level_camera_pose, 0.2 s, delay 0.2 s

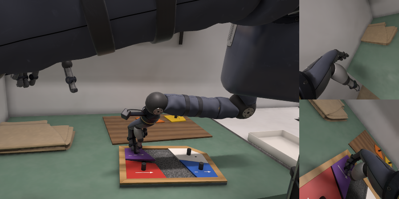R -21 411 795, 5 100 -3, -54 6 84, 8, tips 14 35 124, 23 58 125, 6 56 125, -10 43 56, -22 42 50. L -217 126 529, 0 100 0, 96 0 -29, 96, tips 15 12 123, 21 -106 124, 4 -106 125, -13 -107 122, -28 -104 102. Base. Camera 456, 2 27 96, 100 -7 0
R495603449505600497446506584008t500500500i500500500m500500500r500500500l500500500 L446532382500600500596500471096t500500500i500500500m500500500r500500500l500500500 B500500500

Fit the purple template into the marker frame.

R495604449499600499446500584000t502511497i499494498m500496498
